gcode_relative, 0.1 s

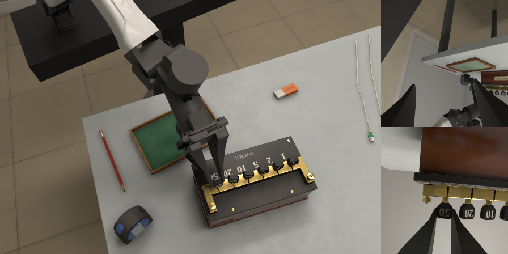R 682 -179 108, 94 -7 -34, 8 100 1, 19. L 214 92 154, 37 -71 -60, 77 59 -22, 75. Camera 848 -293 648, -46 20 -87, 48 88 -5

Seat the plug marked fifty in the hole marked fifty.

T1 G91 G1 X0.2 Y0.8 Z0.0 A-0.1 B0.0 C-4.2 S8.8
